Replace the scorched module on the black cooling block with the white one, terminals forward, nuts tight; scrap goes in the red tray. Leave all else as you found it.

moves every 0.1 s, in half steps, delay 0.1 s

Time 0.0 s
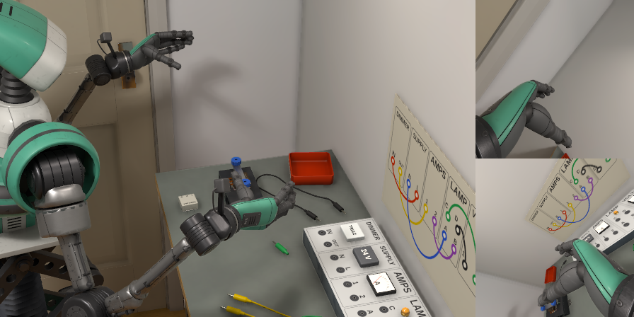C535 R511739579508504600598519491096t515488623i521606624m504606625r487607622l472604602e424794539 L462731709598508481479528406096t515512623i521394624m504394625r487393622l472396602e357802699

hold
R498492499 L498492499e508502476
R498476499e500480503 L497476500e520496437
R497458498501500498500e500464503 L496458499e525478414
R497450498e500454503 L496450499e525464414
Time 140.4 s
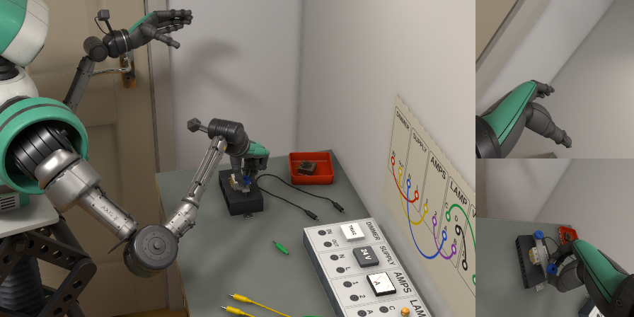C535 R502782642501600500552500585017t515530624i524562625m506563625r490543556l478542551e455762550 L462716709598508480479528406096t515512623i521394624m504394625r487393622l472396602e366788668

R498508499
R500508500
R500506500
R499506502
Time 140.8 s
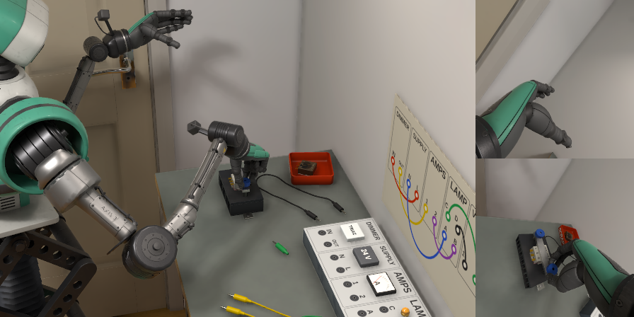C535 R502783642501600500552500585017t515530624i524562625m506563625r490543556l478542551e454762550 L462716709598508480479528406096t515512623i521394624m504394625r487393622l472396602e366788668

hold
R500500500
hold
hold
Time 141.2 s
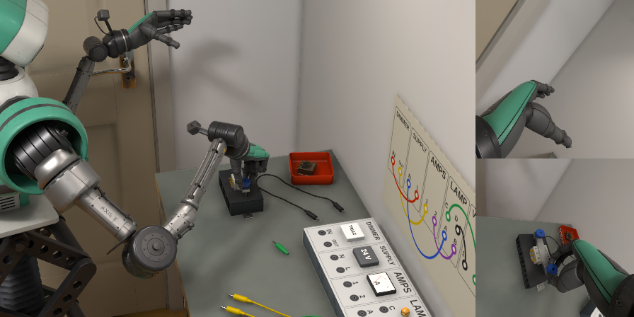C535 R502783642501600500552500585017t515530624i524562625m506563625r490543556l478542551e454762550 L462716709598508480479528406096t515512623i521394624m504394625r487393622l472396602e366788668

hold
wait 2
R498500499500500503500t500506499i499498500m500497499
Rt500502500i500499500m500499500
R494500491t500499500i500500499m500501500
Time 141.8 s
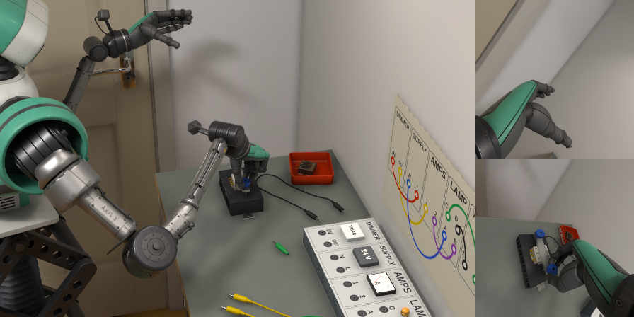C535 R502783642500600500552500585018t515530624i524562625m506563625r490543556l478542551e454762550 L462716709598508480479528406096t515512623i521394624m504394625r487393622l472396602e366788668

R492500481t500498500i500501500
R503500472t500497500i500501500m500500499
R521502473t500499500m500498499
R531502499
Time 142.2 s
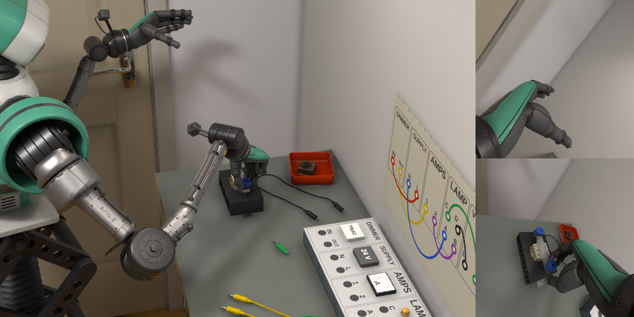C535 R502783640500600501552500585027t515528624i526572627m506567626r490543556l478542551e454761547 L462716709598508480479527406096t515512623i521394624m504394625r487393622l472396602e366788668

R529502527i498491498
R503502535i499493498
R477498527t500499500i499500500m500501500r500498504l500499502
R462498527i500503500r500499504
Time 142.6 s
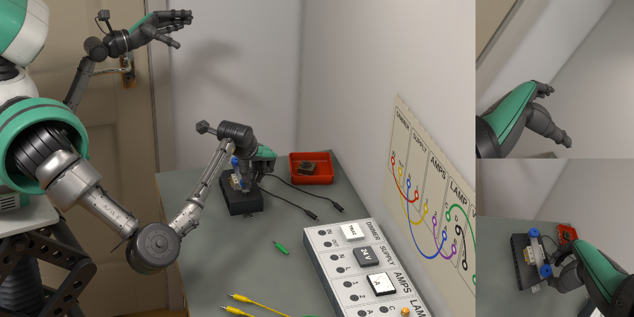C535 R505784643499600500552500585023t511526624i524563624m506566625r490543556l478542551e456762552 L462716709598508480479528406096t515512623i521394624m504394625r487393622l472396602e366788668

R459498524t506503500m500501500
R461498498t507508500i500502500r500500502l500500502
R471500468t504507499
R498500463t500501500r500498503l500500503
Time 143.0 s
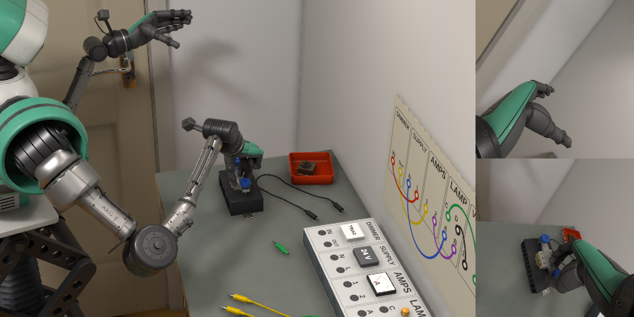C535 R497783645500600500552500585024t516527624i524566625m506567625r490542560l478541554e454763552 L462716709598508480479527406096t515512623i521394624m504394625r487393622l472396602e366788668

R525500471r500498503l500500502
R539500472r500499503
R539502475t499499500m499491498l501500501
R537502501m499491498l501499502
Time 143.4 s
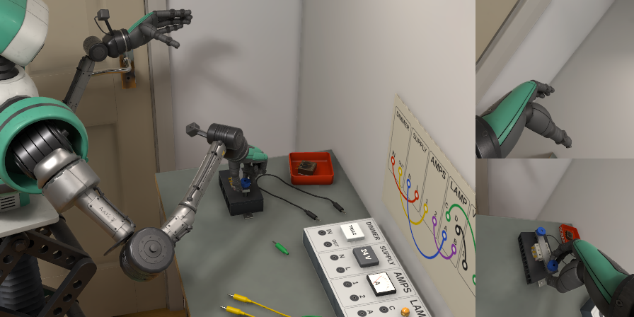C535 R502783640500600501552500586029t516527624i525573626m507570626r490540564l478541557e453762547 L462716709598508481479527406096t515512623i521394624m504394625r487393622l472396602e366788668

R531502529i499492499m500498499
R503500535m500501500
R477498527i500499500r500500501l500499501
R462498527i500501500
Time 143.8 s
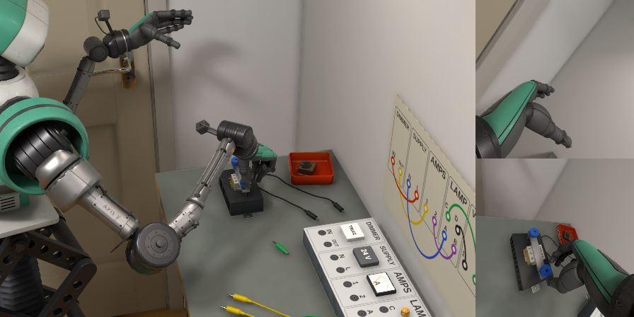C535 R505784643499600500552500585026t512525624i524565625m506566625r490540564l479540558e456762552 L462716709598508480479528406096t515512623i521394624m504394625r487393622l472396602e366788668

R459498524t505503500
R461500498t506508499
R471500468t503507499
R498500463t500502500r500500501
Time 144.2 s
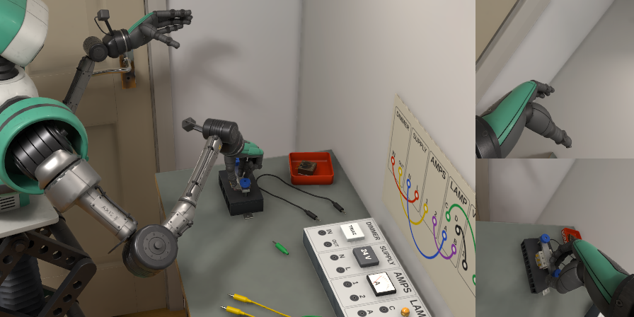C535 R497784645500600500552500585025t516527624i524567625m506567625r490540565l478539559e454763552 L462716709598508480479527406096t515512623i521394624m504394625r487393622l472396602e366788668

R525500471t499499500
R539502472
R541502473m499491498
R537502501i499496500m499492498
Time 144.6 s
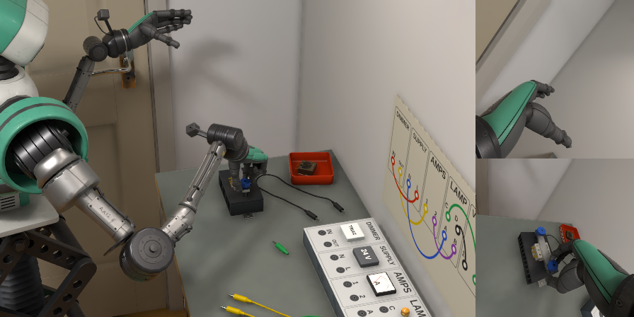C535 R502783640500600501552500586030t515527624i525573626m507570626r490540566l478539559e453762547 L462716709598508481479527406096t515512623i521394624m504394625r487393622l472396602e366788668

R531502529i499492499m500498499
R502500537m500501500
R475498529i500499500
R463498525i500501500
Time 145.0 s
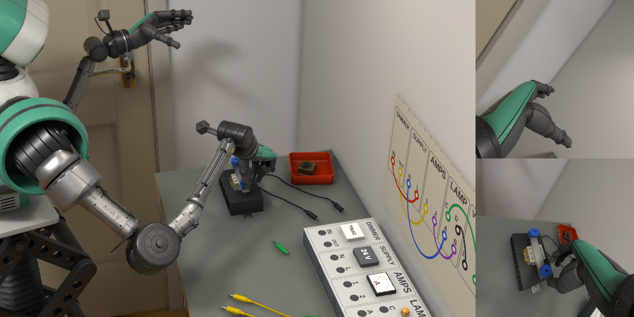C535 R505784643499600500552500585026t512525624i524566625m506566625r490540566l478539559e456762552 L462716709598508480479528406096t515512623i521394624m504394625r487393622l472396602e366788668

R460500523t505504500
R461500498t506508500i500501500
R470500470t504507499
R498500463t500502500
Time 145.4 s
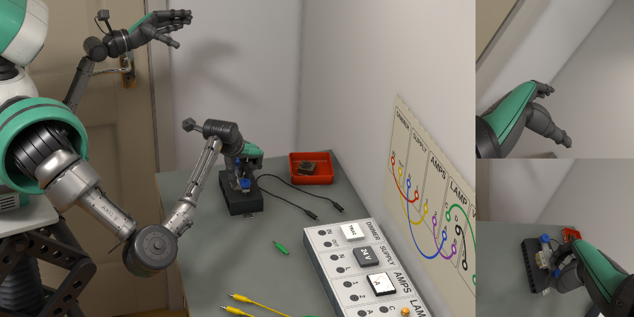C535 R497784645500600500552500585025t516527624i524567625m506567625r490540566l478539559e454763552 L462716709598508480479527406096t515512623i521394624m504394625r487393622l472396602e366788668

R525500471t499499500
R539500472
R541502473m499491498
R538502499m499492498
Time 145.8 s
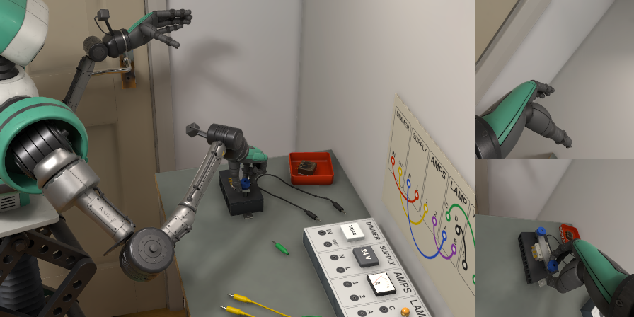C535 R502783640500600501552500586030t515527624i525573626m506570626r490540566l478539559e453762547 L462716709598508481479527406096t515512623i521394624m504394625r487393622l472396602e366788668

R531502529i498492499m500498500
R502500537
R475500529i500499500m500502501
R463500525
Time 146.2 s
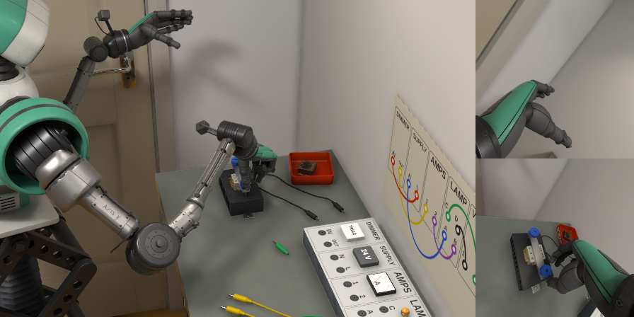C535 R505784643499600500552500585027t512524624i523566625m506566625r490540566l478539559e456762552 L462716709598508480479528406096t515512623i521394624m504394625r487393622l472396602e366788668

R459498524t505504500i500501500m500501500
R461500498t505508500
R471500468
R499500462t500501500
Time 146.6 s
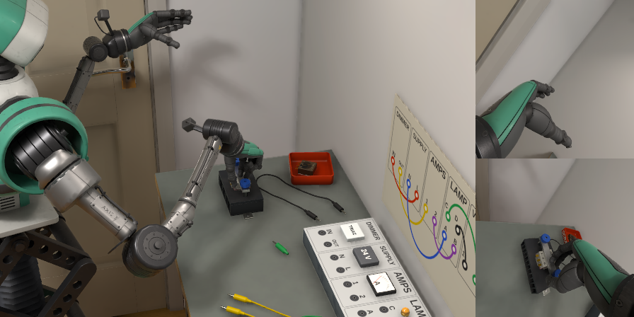C535 R497784645500600500552500585025t516527625i523567625m506567625r490540566l478539559e454763552 L462716709598508480479527406096t515512623i521394624m504394625r487393622l472396602e366788668

R525500471
R538500473m499494499
R538502476m499491498
R537502501m500492498
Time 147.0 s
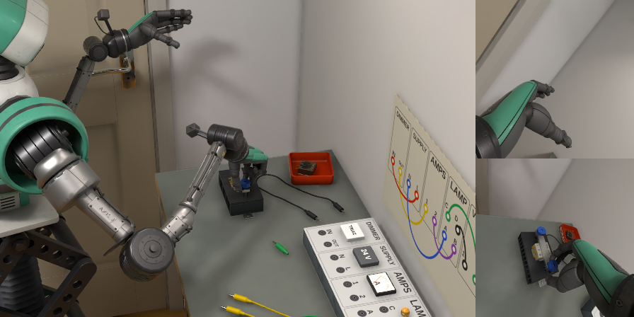C535 R502784640500600501552500586029t515527625i525573626m506570626r490540566l478539559e453762547 L462716709598508481479527406096t515512623i521394624m504394625r487393622l472396602e366788668

R529502527i499492499m500498499
R503500535m500501501
R477498527i500499500m500502501
R462498527i500501500
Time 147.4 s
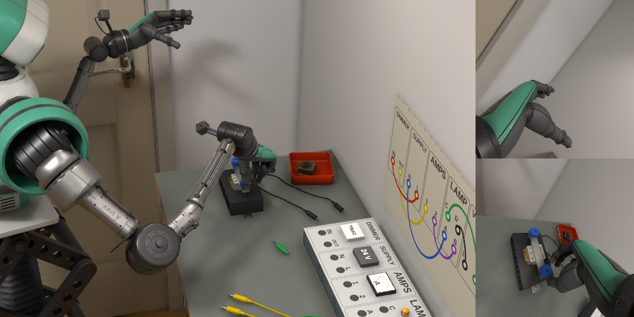C535 R505784643499600500552500585026t512525625i523566625m506566625r490540566l478539559e456762552 L462716709598508480479528406096t515512623i521394624m504394625r487393622l472396602e366788668

R459498524
R461500498t507507499
R470500470t506508498
R498500463t501502499
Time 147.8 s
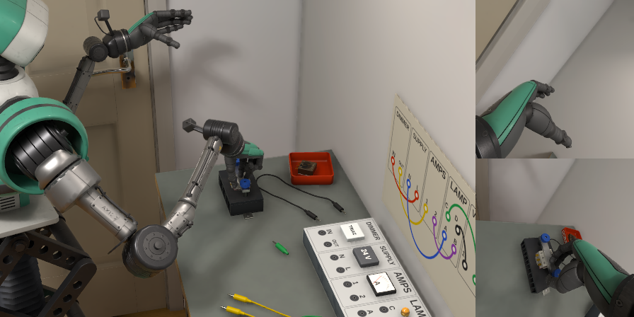C535 R497784645500600500552500585025t516526624i524567625m506567626r490540566l478539559e454763552 L462716709598508480479527406096t515512623i521394624m504394625r487393622l472396602e366788668

R525500471t499499500
R539500472m499495498
R543502473m498492497
R544502498m498490497
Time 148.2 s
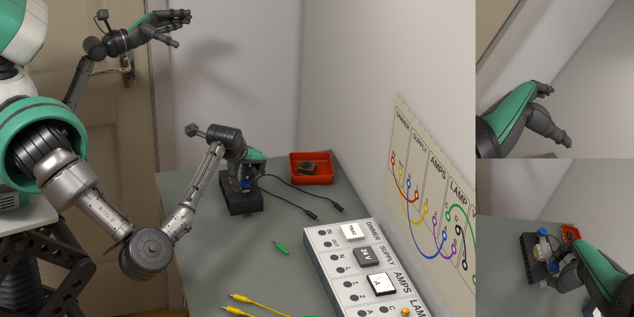C535 R500784640499600501551500586029t516527624i525569626m507573627r490540566l478539559e453762547 L461716710598508481479527406096t515512623i521394624m504394625r487393622l472396602e366788668

R543502523m499492498
R510502533i498496499m500499500
R478500526i500499500m501502501
R461498525
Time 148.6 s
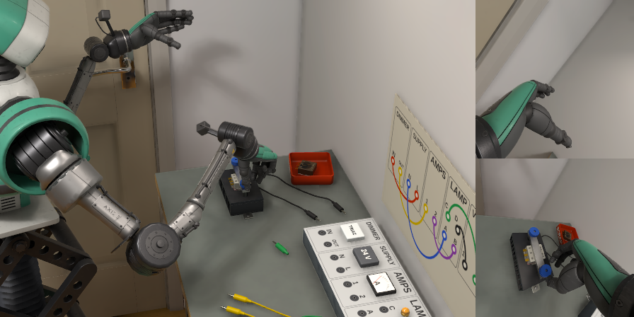C535 R506784643499600500552500585025t513525624i523567625m506565624r490540566l478539559e456762552 L462716708598509480479528406096t515512623i521394624m504394625r487393622l472396602e366788668

R456498525
R454498501t512503501m500501500
R458498476t518505501
R498498476t508504500
